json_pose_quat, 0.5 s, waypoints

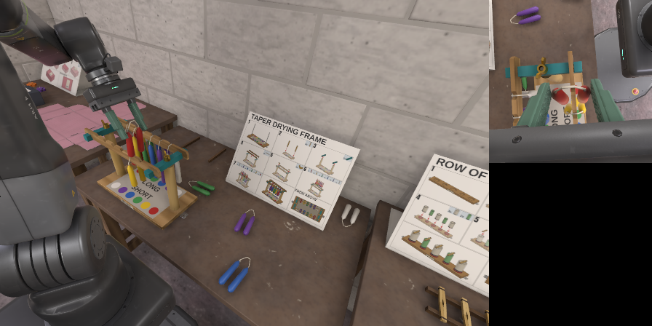R 328 158 332, 1 -48 -88, -100 -1 -1, 47. Base. Camera 35 -351 649, 69 39 -61, 54 -83 8
{"arm": {"position": [0.328, 0.158, 0.332], "rotation": [0.173, 0.687, -0.683, 0.177], "gripper": 0.047}, "base": [0.000, 0.000, 0.000]}

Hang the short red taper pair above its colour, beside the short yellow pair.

{"arm": {"position": [0.327, 0.161, 0.272], "rotation": [0.196, 0.679, -0.677, 0.204], "gripper": 0.044}}
